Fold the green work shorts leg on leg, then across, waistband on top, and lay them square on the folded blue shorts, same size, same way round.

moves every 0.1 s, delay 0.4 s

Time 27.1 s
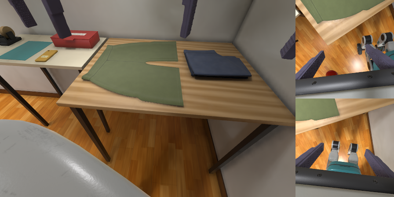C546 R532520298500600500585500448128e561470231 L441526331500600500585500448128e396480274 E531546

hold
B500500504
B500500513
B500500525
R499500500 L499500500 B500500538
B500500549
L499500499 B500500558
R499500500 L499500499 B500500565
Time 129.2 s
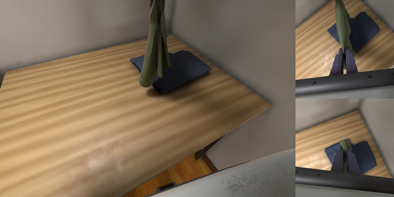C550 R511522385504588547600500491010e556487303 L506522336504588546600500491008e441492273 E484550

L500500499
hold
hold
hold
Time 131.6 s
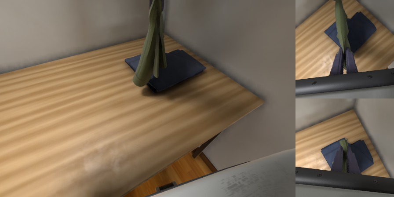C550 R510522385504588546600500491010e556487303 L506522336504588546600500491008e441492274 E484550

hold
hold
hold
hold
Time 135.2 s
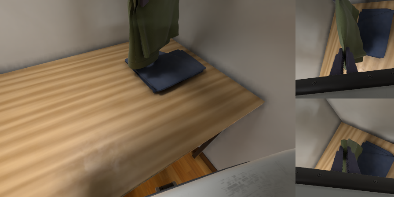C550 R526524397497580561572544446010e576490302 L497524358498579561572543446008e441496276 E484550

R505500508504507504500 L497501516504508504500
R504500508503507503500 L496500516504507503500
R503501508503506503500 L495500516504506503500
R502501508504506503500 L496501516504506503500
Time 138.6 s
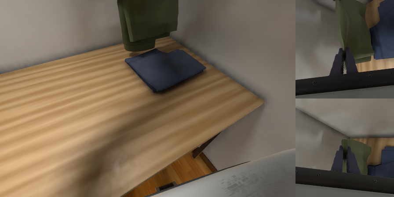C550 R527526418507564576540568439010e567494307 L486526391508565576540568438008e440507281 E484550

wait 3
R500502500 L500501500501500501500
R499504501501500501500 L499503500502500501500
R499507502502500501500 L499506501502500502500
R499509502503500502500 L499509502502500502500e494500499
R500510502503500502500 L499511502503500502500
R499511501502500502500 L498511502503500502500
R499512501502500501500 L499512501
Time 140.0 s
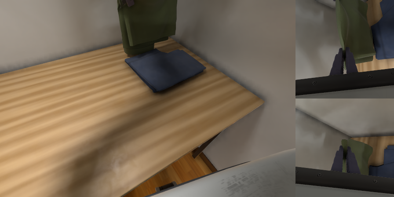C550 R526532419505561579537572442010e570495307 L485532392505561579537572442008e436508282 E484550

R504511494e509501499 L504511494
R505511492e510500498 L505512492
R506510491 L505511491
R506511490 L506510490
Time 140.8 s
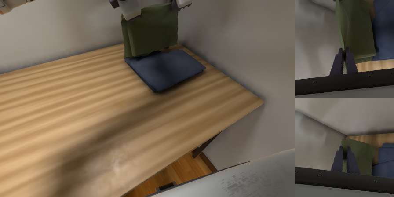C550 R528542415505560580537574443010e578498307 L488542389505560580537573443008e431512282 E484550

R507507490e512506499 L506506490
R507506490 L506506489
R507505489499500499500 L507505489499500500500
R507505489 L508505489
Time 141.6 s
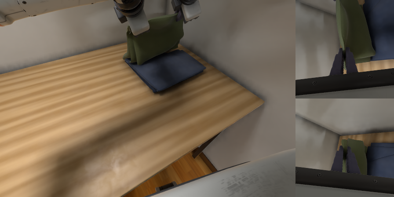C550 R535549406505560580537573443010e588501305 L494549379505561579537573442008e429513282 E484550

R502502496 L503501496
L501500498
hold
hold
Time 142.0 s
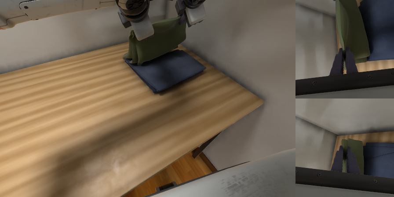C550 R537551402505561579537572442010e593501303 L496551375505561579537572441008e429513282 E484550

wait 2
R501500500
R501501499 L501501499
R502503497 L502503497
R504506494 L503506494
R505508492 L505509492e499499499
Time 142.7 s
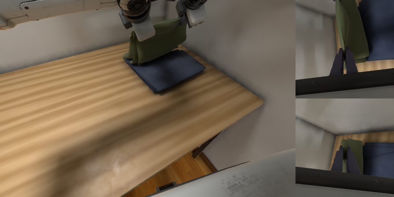C550 R538551401505561579537572442010e593501302 L497551374505561579537572441008e429512282 E484550

R506510491e509507498 L506511490
R507512489499500499500e512512499 L507512489
R508514488 L508514488499500500500
R508515488 L508515487
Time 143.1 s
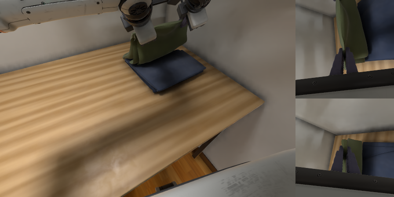C550 R539553399505561579537572442010e595502302 L498553373505561579537572441008e429513282 E484550

R509515487 L508515487
R509515487 L508514488
R508514488499500500500 L508513488
R507513489 L508513488499500499500
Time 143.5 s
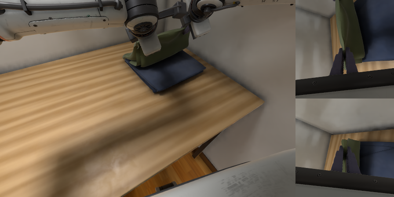C550 R542559394506562579538571441010e600506301 L501559367505562578538571441008e429514283 E484550

R507512489 L508513488
R507513489499500499500 L507512489
R508513488e510515497 L507512489
R508513488 L508513488499501500500
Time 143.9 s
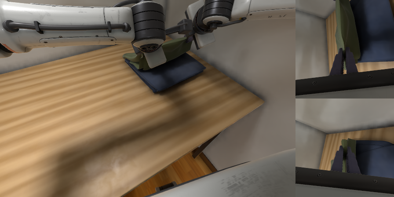C550 R545565389505562578538571441010e605509299 L504565362505562578538571441008e430516283 E484550

R509514488499501500500 L509514487
R508513488 L508514487499500499500
R507513488499500499500 L507512488499500499500e505502501
R507512489 L507511489
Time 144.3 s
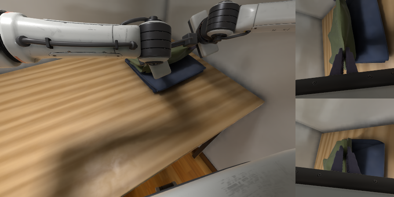C550 R549571383506563578539570440010e609514297 L508571357506563578538570440008e432518284 E484550

R506510491499500499500 L506510490499500500500
R505508492 L505509492
R503506494499500500500 L504506494
R502504497 L503504496
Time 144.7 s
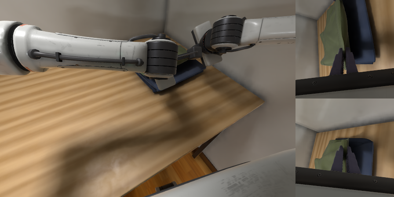C550 R552577378507564577539569439010e613517294 L511577352507564577539569439008e434520285 E484550

R502502499
hold
hold
hold
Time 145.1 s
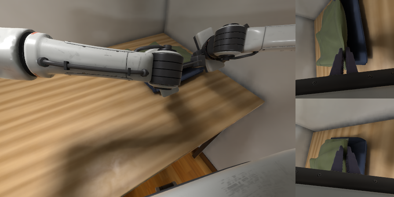C550 R554580375507564576539568439010e615519293 L513580349507564576539569439008e436522285 E484550

Re498494500
Re496486500
Re494481500
R499500499e492479500
Re492479499
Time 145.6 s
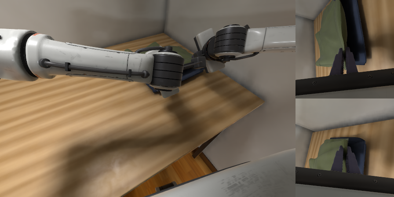C550 R554580375507564576539568438010e616520292 L513580348507564576539569439008e436522285 E484550

Re490478499
R500499500e491481499
Re496490499
R501500500
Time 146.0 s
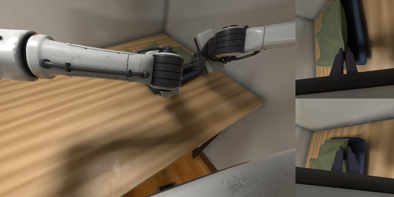C550 R554580375507564576539569439010e613512292 L513581348507564576539569439008e436522286 E484550

hold
hold
hold
R500501499 L501501498
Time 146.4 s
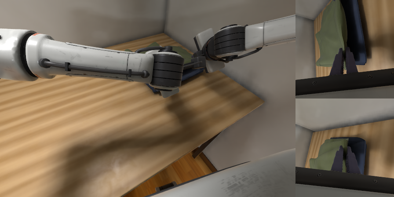C550 R554580375507564576539568439010e610505292 L513580348507564576539569439008e436522285 E484550

R501502497e503506500 L501502497
R502504495499500499500e506509499 L502504495499501499500
R503505494e507510499 L503505494
R503505494e507510498 L503505494499500500500
R503506494e506509498 L504506493499500500500
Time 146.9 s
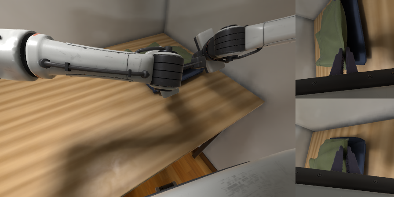C550 R554580375507564576539568438010e610505292 L513580348507564576539569439008e436522285 E484550

R503505495e505508498 L503506494
R502503496499500499500e505507499 L503504495
Re502504500 L502503497
hold
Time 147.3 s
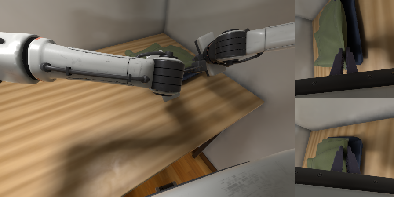C550 R555582372508565576540568438010e613510291 L514582346508565576540568438008e436523286 E484550

hold
hold
hold
hold
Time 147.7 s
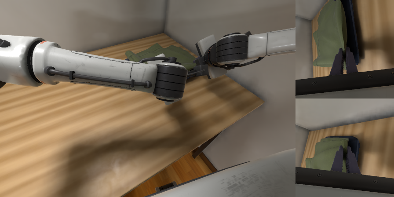C550 R556584371508565575540567438010e615513291 L515584345507565576540568438008e437524286 E484550

hold
R500499500500500500522 L501500499499500500524
R500496501501500501500e504505498 L500497500
R499494502e505507498 L500495500500501500500
R499494502e503505499 L500494501
R499495501e502504500 L500495501500500500500
R500497501e502505500 L499497502
Re502505500
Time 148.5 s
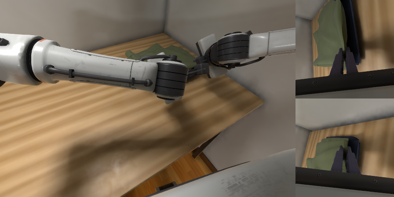C550 R556583371507565576540568438011e615513291 L515583345507565576540568438008e437523286 E484550

R500499500 L499498501
R501498498 L500497499
R501497497e505507497 L502498496
R503497494e507510495 L504498493
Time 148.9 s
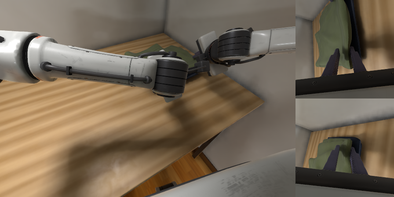C550 R556581372507565576540568438032e616516290 L515581345507565576540568438032e437522286 E484550

R504498491e507509494 L504497491
R505496489e510509491 L505496489
R506496488e510510490 L506497487
R506497487e509508490 L506497487499500500500
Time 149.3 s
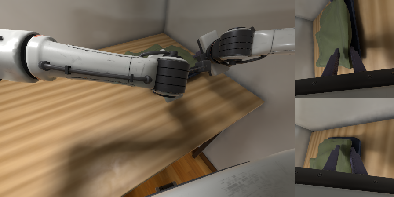C550 R556580371507565576540568438032e618518290 L515580344508565576540568438032e437522286 E484550

R506497487499500499500e508506491 L506497488
R506496489 L505497488
R505498490 L505497490
R503498493 L503498493
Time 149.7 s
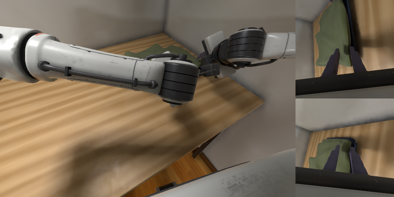C550 R559579365507565576540568438032e621522286 L518579339508565576539568438032e439521285 E484550

R502499495 L502499495
hold
hold
hold
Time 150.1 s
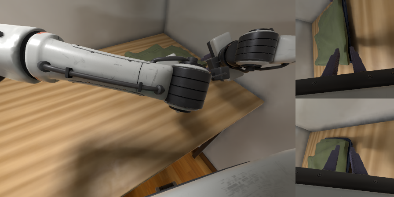C550 R561578360508565575540567438032e625525282 L520578334508565576540568438032e441520285 E484550

hold
hold
R500501500 L500500501
hold
L500501500
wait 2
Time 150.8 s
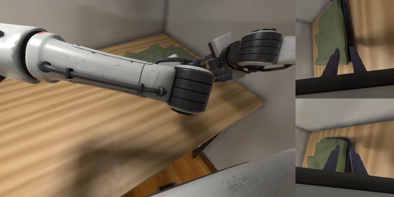C550 R561577360508565575540567438032e625525281 L520578333508565575540567438032e441520285 E484550

L498496500496499498500
L496491500493497497500
L492486499493497497500
L490483498493497497500
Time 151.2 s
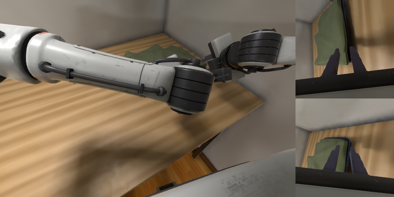C550 R561578360508565575540567438032e625525281 L520578333508565575540567438032e441520285 E484550

L487483499493497497500
L486485499493497498540
L484488500492498498540
L482490501490498498540
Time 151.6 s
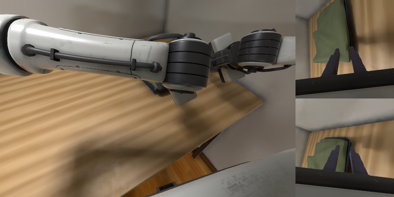C550 R561578360508565575540567438032e625525281 L518573333508572569545560433032e438519285 E484550

L477491503490498499540e482495495
L474491505490499499540
L470490506490499498540
L467492507490499498540
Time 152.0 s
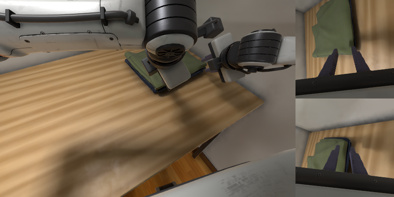C550 R561578360508565575540567438032e625525281 L511567333508579560549550428053e432517284 E484550

L466492508490498499522
L466492508490498499500
L466493508491499499500
L467494509491499499500
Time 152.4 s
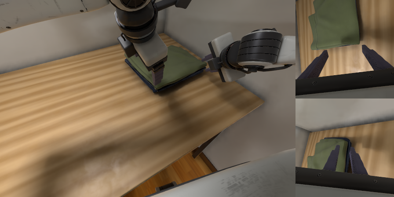C550 R561577360508565575540567438032e625525281 L499562335509588547552537422117e423515282 E484550

L469494508490498499500
L472495507490498499500
L476495506491499498500
L480496506491499498500
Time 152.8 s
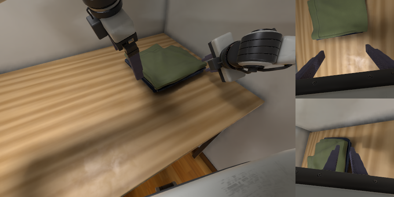C550 R561577360508565575540567438032e625525281 L484559339510593534553524419128e415517279 E484550

L486498504490498499500
L492499502491498500500
L496499501495499500500
hold
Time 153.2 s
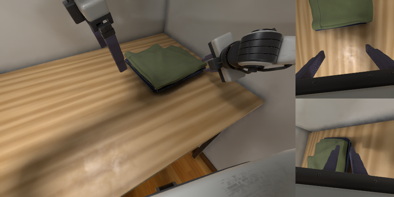C550 R561577360508565575540567438032e625525281 L472557342513597520555509417128e413517279 E484550

hold
hold
R499496501498498500500
R498492501496497500500
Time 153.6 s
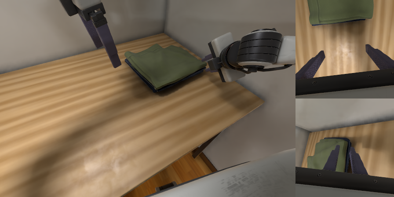C550 R561577360508565575540567438032e625525281 L469556343514599509557499418128e418516280 E484550

R496487501496496499500
R494483502496496499500
R495482502496496499500
R495482504496496499540
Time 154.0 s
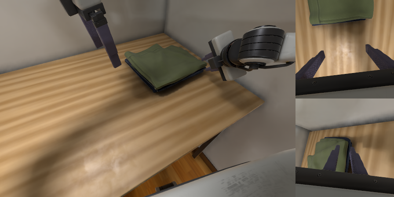C550 R561576360507567574541566437032e625525281 L469556343513599509557500418128e418516280 E484550

R496485506495496500540
R496487508494495500540
R494488510494494499540
R492486513494494499540e491485508
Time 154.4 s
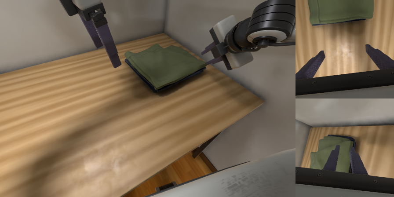C550 R559569361503571570546561436032e625522281 L469556343513599509557500418128e418516280 E484550

R491486515494495500540e488483510
R491487516494495500540
R491488517495494499540
R491488518495494499540
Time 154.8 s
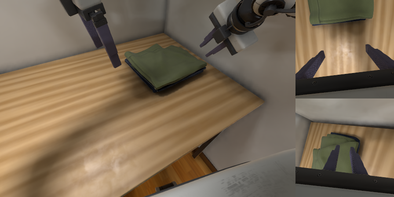C550 R556563365498577563552555434034e622519283 L469556343513599509557500418128e418516280 E484550

R490488518494494500523
R490489517494495500500
R491490516495495499500
R492491515495494499500
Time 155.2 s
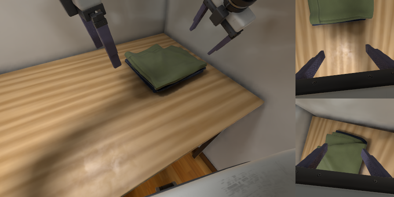C550 R553557372494583556558548434116e617512288 L469556343513599509557500418128e418516280 E484550

R493493513494494500500
R494494511494495500500
R496496508495495500500
R497498504495495499500
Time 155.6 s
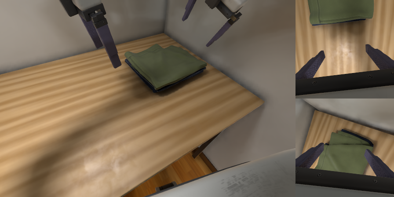C550 R548552380490588547564542435128e608508295 L469556343513599509557500418128e418516280 E484550

R499499502497497500500
hold
hold
hold
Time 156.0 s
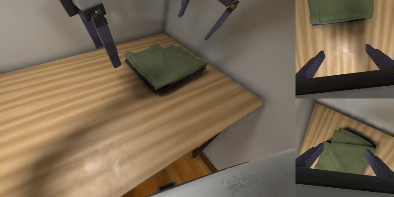C550 R546550384487592537569535437128e600506300 L469556343513599509557500418128e418516280 E484550

R500501501500501500460 L501501503503496498460
R500502501499502500460 L503501507506493496460
R499504502499502501460 L504502511506492495460e490502496
R499506503499502501500 L507502515506492494500
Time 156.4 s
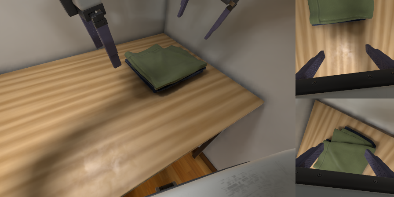C550 R546550384486592535571535438128e599506301 L469556343513599509557500418128e418516280 E484550

R500508505499502501460 L510503520507492494460
R499509505499502501460 L511504524507492495460
R499510506499502501460 L513505527507492495460
R500510507499502501460 L514506529507491495460
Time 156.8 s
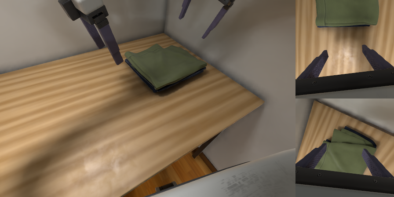C550 R546551385486593535569534436101e598506302 L470557346517597518565503424096e414517279 E484550

R499512507499502501460e496502503 L515507531507491495460
R499513507500502501460e497502503 L515507532507492495460
R499513507500502501460e498505503 L515507532507492494460
R499514507499502501460e496505504 L515507532508492494462
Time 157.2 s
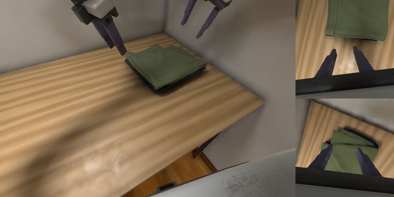C550 R545555387486593534566534433063e597507303 L476559357522593530575504433048e416520280 E484550

R499514507499502501460 L514508531508492495500
R499513507499502501500 L514509530507492495500
R499514506499502501500 L513509527507491495500
R499514506499502501500 L512508525508491495500
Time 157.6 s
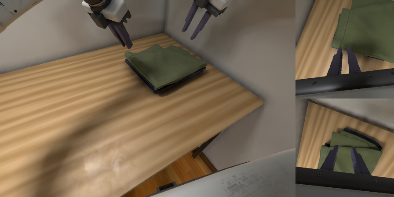C550 R545561390485593533563535431029e595509305 L482562371525587542583503444007e423523283 E484550

R499513505 L510508521508492495500
R500512504500501501500 L508509517507493495500
R500512503500501501500 L507511513504495497500
R500513504 L506513511
